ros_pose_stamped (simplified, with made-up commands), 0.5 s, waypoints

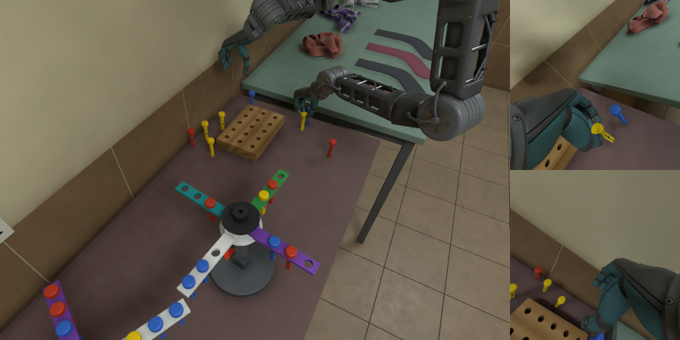R 281 -210 248, 0 0 -100, 57 -82 0, 60, tips 15 9 124, 21 84 125, 4 84 125, -12 85 122. L 74 -69 91, 0 0 -100, -13 99 0, 18, tips 15 -31 124, 24 -64 125, 6 -64 125, -10 -41 57. Base. Camera 669 667 797, -32 -59 -74, -89 46 2
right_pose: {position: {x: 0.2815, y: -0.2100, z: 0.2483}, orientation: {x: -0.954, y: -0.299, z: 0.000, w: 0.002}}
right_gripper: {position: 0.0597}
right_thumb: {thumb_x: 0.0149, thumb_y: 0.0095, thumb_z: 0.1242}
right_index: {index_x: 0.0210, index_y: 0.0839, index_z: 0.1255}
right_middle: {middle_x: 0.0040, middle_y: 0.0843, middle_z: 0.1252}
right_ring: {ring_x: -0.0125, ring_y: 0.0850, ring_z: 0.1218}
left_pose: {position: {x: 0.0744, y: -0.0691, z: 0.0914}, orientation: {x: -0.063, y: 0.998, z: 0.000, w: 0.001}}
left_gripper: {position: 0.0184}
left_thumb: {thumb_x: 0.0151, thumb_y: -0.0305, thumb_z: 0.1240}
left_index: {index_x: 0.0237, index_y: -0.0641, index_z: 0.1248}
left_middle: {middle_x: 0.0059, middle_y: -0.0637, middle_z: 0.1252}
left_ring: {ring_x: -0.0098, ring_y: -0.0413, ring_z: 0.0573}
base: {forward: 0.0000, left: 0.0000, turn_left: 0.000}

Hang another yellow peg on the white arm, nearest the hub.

right_pose: {position: {x: 0.2819, y: -0.2096, z: 0.2485}, orientation: {x: -0.954, y: -0.299, z: 0.000, w: 0.002}}
right_thumb: {thumb_x: 0.0155, thumb_y: 0.0091, thumb_z: 0.1243}
right_index: {index_x: 0.0210, index_y: 0.0838, index_z: 0.1254}
right_middle: {middle_x: 0.0040, middle_y: 0.0848, middle_z: 0.1249}
right_ring: {ring_x: -0.0125, ring_y: 0.0848, ring_z: 0.1218}
left_pose: {position: {x: 0.1490, y: -0.0152, z: 0.1625}, orientation: {x: -0.058, y: 0.998, z: 0.002, w: -0.002}}
left_gripper: {position: 0.0039}
left_thumb: {thumb_x: 0.0152, thumb_y: -0.0370, thumb_z: 0.1225}
left_index: {index_x: 0.0233, index_y: -0.0612, index_z: 0.1241}
left_middle: {middle_x: 0.0058, middle_y: -0.0594, middle_z: 0.1238}
left_ring: {ring_x: -0.0098, ring_y: -0.0431, ring_z: 0.0557}
